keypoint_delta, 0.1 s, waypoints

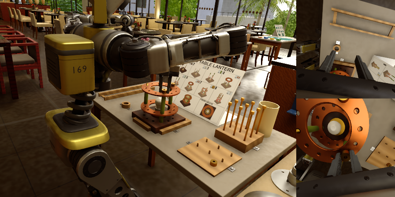R 96 346 947, 0 100 0, 98 0 -20, 23. L -101 295 1238, 1 100 0, 79 -1 62, 51. Base. Camera 1297, 3 38 92, 100 -7 0

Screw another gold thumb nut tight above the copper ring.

R500502500522500497478500505 L501500500497501499499500498 B499500500
